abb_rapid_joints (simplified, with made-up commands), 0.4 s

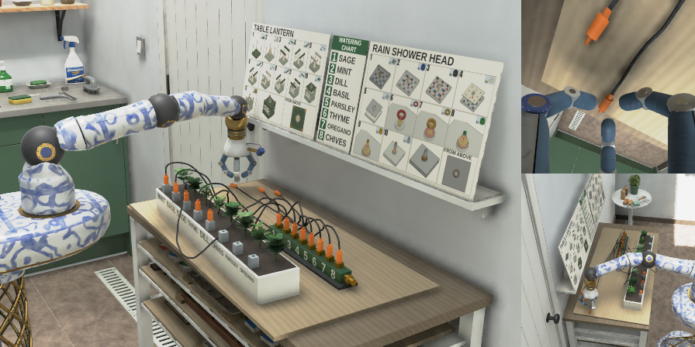R joints 7 76 52 41 132 -73 25, 711 115 899, 5 9 -99, -100 3 -5, 30, tips 0 -23 133, 20 11 132, -20 12 133. Torso joints 576. Base. Camera -369 -1752 1623, 50 81 -31, 85 -53 0
MoveAbsJ [7.4,76.0,51.6,41.1,132.4,-72.8,25.3], v10, fine, tool0;
g_MoveTo 29.9;
Set_thumb [0.0,-23.1,133.0];
Set_index [19.7,11.4,132.4];
Set_middle [-19.9,11.6,132.9];
Set_torso [576.2];
Set_base [0.0,0.0,0.0];

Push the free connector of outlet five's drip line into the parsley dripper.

MoveAbsJ [7.5,76.3,51.7,42.2,132.2,-71.8,25.1], v20, fine, tool0;
Set_thumb [0.0,-23.7,133.2];
Set_index [20.2,11.6,132.6];
Set_middle [-20.3,11.2,133.1];
Set_base [0.1,0.2,0.0];
